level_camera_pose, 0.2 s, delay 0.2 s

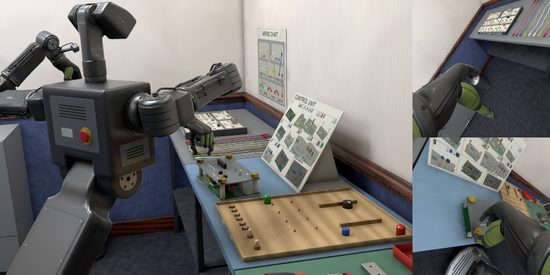R -36 474 1648, 0 100 1, 95 1 -30, 22, tips 15 21 124, 16 72 125, 6 44 74, -10 40 66, -21 39 59. L -535 258 1851, 0 100 -1, -31 -1 -95, 96, tips 15 12 123, 21 -106 124, 4 -106 125, -13 -107 122, -28 -104 102. Base. Camera 579, -1 25 97, 100 5 0
R491619662500600501595501470022t500500500i500500500m500500500r500500500l500500500 L366565713500600499469499405096t500500500i500500500m500500500r500500500l500500500 B500500500

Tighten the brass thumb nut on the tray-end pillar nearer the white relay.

R491615661500600500597500476017t500506499i500496499m500500499
